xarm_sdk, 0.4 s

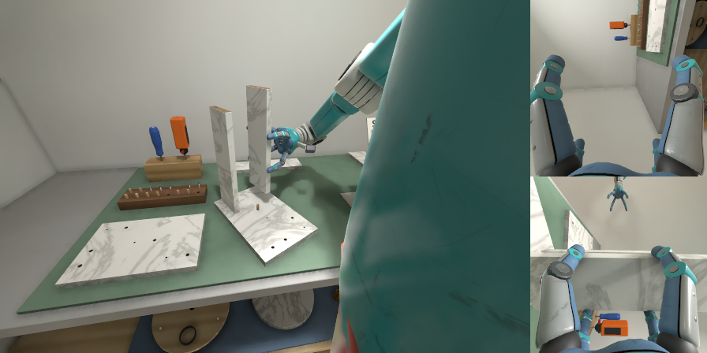R 398 -513 193, 38 92 -1, 65 -26 72, 116, tips 0 -66 124, 64 0 124, 0 64 124, -63 0 124. L 463 172 182, 64 -77 -1, -53 -43 -74, 126, tips 0 86 115, 86 0 115, 0 -86 115, -86 0 115. Base. Head -59 30. Camera 123 -78 399, 45 -74 -50, -86 -51 0
right.set_servo_cartesian([398.2, -512.7, 192.8, 90.6, -44.2, 157.1])
right.set_gripper_position(785)
right.move_thumb(0.0, -65.7, 123.9)
right.move_index(63.7, 0.0, 123.7)
right.move_middle(0.0, 64.1, 123.7)
right.move_ring(-63.0, 0.0, 124.0)
left.set_servo_cartesian([462.5, 171.6, 182.5, -90.6, -42.7, -140.1])
left.set_gripper_position(850)
left.move_thumb(0.0, 85.8, 114.6)
left.move_index(86.3, 0.0, 114.6)
left.move_middle(0.0, -85.8, 114.6)
left.move_ring(-85.8, 0.0, 114.9)
base.move(0.0, 0.0, 0.0)
head.move(-59.1, 29.9)

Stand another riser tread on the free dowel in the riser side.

right.set_servo_cartesian([383.5, -494.2, 189.9, 90.6, -44.2, 156.5])
right.set_gripper_position(680)
right.move_thumb(-1.0, -27.7, 124.0)
right.move_index(-2.3, 11.5, 106.7)
right.move_middle(-5.0, -11.8, 98.7)
right.move_ring(12.0, 9.0, 99.0)
left.set_servo_cartesian([462.4, 171.8, 182.4, -90.6, -42.7, -140.1])
left.move_thumb(0.0, 85.7, 114.6)
left.move_index(86.4, 0.0, 114.5)
left.move_middle(0.0, -85.6, 114.8)
left.move_ring(-85.3, 0.0, 114.7)
base.move(-0.4, 0.0, 0.0)
head.move(-58.9, 29.9)
